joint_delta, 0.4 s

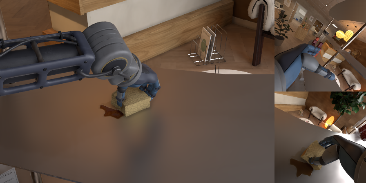R joints 121 -39 77 109 66 48 -15, 688 -233 1313, 24 21 -95, 72 -70 3, 46, tips 15 8 105, 18 67 105, 3 67 105, -11 63 102. L joints 0 -52 -2 114 -4 33 91, 420 132 1636, 83 -56 -7, -56 -83 5, 81, tips 13 10 103, 18 -89 104, 3 -89 105, -11 -90 102. Torso joints 670. Camera -8 -321 1755, 85 10 -52, 8 -100 -5

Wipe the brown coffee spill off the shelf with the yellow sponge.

R455476479508495503536485t497505500i500499500m500499500r500498500 L500500500499500500500500
